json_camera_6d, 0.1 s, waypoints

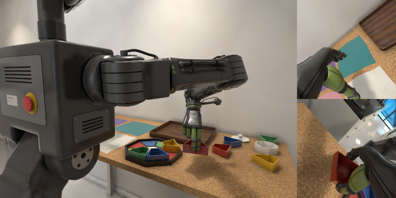R 195 186 731, -1 99 14, -25 13 -96, 68, tips 16 6 124, 24 89 125, 7 89 125, -10 43 56, -22 41 51. L -158 24 1041, -1 99 14, -50 12 -86, 96, tips 15 12 123, 21 -106 124, 4 -106 125, -13 -107 122, -28 -104 102. Base. Camera 386, 1 -99 -14
{"right": {"position": [0.195, 0.186, 0.731], "rotation": [0.967, 0.041, -0.251, -0.254, 0.132, -0.958], "gripper": 0.068, "thumb": [0.016, 0.006, 0.124], "index": [0.024, 0.089, 0.125], "middle": [0.007, 0.089, 0.125], "ring": [-0.010, 0.043, 0.056], "little": [-0.022, 0.041, 0.051]}, "left": {"position": [-0.158, 0.024, 1.041], "rotation": [0.865, 0.078, -0.495, -0.501, 0.120, -0.857], "gripper": 0.096, "thumb": [0.015, 0.012, 0.123], "index": [0.021, -0.106, 0.124], "middle": [0.004, -0.106, 0.125], "ring": [-0.013, -0.107, 0.122], "little": [-0.028, -0.104, 0.102]}, "base": [0.000, 0.000, 0.000]}

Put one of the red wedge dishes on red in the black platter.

{"right": {"position": [0.152, 0.180, 0.762], "rotation": [0.827, 0.088, -0.556, -0.563, 0.112, -0.819], "gripper": 0.053, "thumb": [0.016, 0.022, 0.123], "index": [0.023, 0.080, 0.125], "middle": [0.007, 0.081, 0.124], "ring": [-0.010, 0.043, 0.055], "little": [-0.021, 0.041, 0.052]}, "left": {"position": [-0.157, 0.024, 1.040], "rotation": [0.865, 0.078, -0.495, -0.501, 0.120, -0.857], "gripper": 0.096, "thumb": [0.015, 0.012, 0.123], "index": [0.021, -0.106, 0.124], "middle": [0.004, -0.106, 0.125], "ring": [-0.013, -0.107, 0.122], "little": [-0.028, -0.104, 0.102]}, "base": [0.000, 0.000, 0.000]}
